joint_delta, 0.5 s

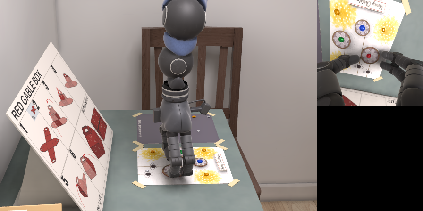R joints -51 130 22 114 -49 9 83, 655 -463 822, -1 0 -100, 50 86 0, 53, tips 0 -38 163, 15 37 164, -15 37 164. Torso joints 640. Base. Camera 1353 211 1426, -63 -66 -42, -73 69 1

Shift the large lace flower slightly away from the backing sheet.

R494499499499505495499500t500500500i500500500m500500500 B500500500
